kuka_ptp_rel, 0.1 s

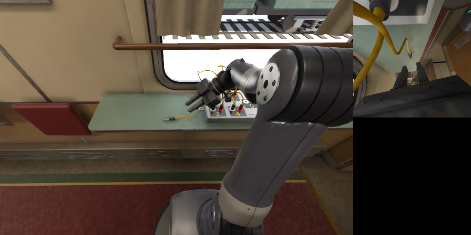R joints 9 23 90 44 85 52, 449 98 88, -8 71 -69, -96 -25 -14, 26. Torso joints 299. Base. Head 0 50. Camera 18 153 521, 65 0 -76, 0 -100 0

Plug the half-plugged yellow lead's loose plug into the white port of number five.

PTP_REL {A1 0.92, A2 1.56, A3 0.59, A4 1.94, A5 0.12, A6 0.77}
